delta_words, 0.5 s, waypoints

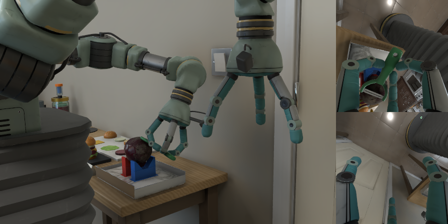R 143 135 603, 0 100 0, -61 0 79, 142, tips 0 -82 147, 71 41 147, -71 41 147. L -27 275 933, -37 89 -26, 11 -23 -97, 21, tips 0 17 131, 23 -12 133, -12 -4 129. Base. Camera 386, -1 17 99, 100 3 0

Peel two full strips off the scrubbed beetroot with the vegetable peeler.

R right 0 tipaway 0 L left 11 down 32 near 18 tipaway 13 cw 10 tipleft 10 close 15t500498497i488505493m503495501 B500500500
